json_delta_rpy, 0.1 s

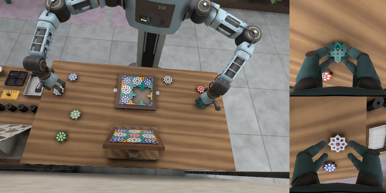R 522 -466 51, 0 0 -100, -9 -100 0, 53, tips 19 -35 131, 19 34 131, -19 34 131, -19 -34 131. L 429 387 17, 0 0 -100, 52 -85 0, 14, tips 19 15 132, 19 -15 132, -19 -16 132, -19 15 132. Base. Camera 867 36 897, -42 0 -91, -17 98 8

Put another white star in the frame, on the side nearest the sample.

{"left": {"grip": 0.00, "thumb": {"thumb_x": 0.0, "thumb_y": -5.5, "thumb_z": -2.3}, "index": {"index_x": 0.0, "index_y": 8.2, "index_z": -3.7}, "middle": {"middle_x": 0.0, "middle_y": 8.5, "middle_z": -3.4}, "ring": {"ring_x": 0.0, "ring_y": -8.1, "ring_z": -4.4}}}
